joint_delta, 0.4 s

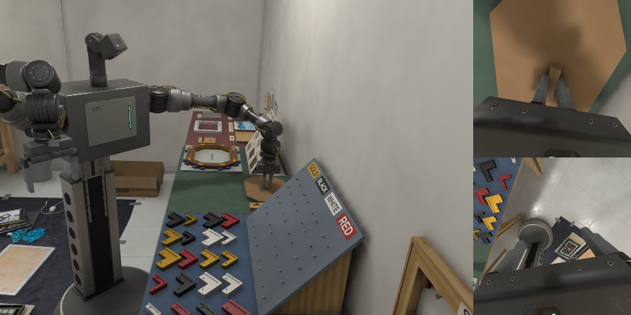R joints 146 46 -132 113 -79 34 147, 451 -373 1172, 0 0 -100, 0 -100 0, 110. L joints 77 68 -97 70 -70 2 49, 455 627 832, -1 0 -100, 70 72 -1, 18. Torso joints 757. Base. Camera 1447 -756 1643, -61 70 -37, 74 67 5

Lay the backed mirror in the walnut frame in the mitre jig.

R501502500502500499500500 L529583537712435455621483 B500500500
